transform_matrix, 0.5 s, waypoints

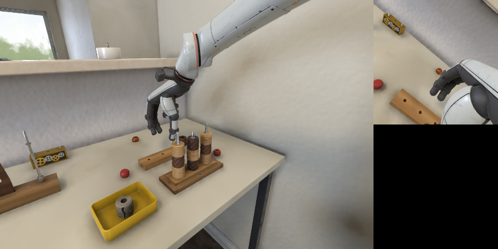R 671 -27 116, -1 1 -100, 100 9 -1, 62, tips 21 24 176, 34 108 178, 9 108 178, -14 57 93, -31 57 83. Base. Camera 186 276 360, 72 -60 -36, -65 -76 -1
matrix: -0.088 0.996 -0.012 0.671 0.996 0.088 0.008 -0.027 0.009 -0.011 -1.000 0.116; gripper: 0.062; thumb: 0.021 0.024 0.176; index: 0.034 0.108 0.178; middle: 0.009 0.108 0.178; ring: -0.014 0.057 0.093; little: -0.031 0.057 0.083
base: 0.000 0.000 0.000

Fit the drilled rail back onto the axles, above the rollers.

matrix: 0.005 1.000 0.004 0.676 1.000 -0.005 0.001 -0.025 0.001 0.004 -1.000 0.066; ring: -0.014 0.057 0.094; little: -0.030 0.056 0.084
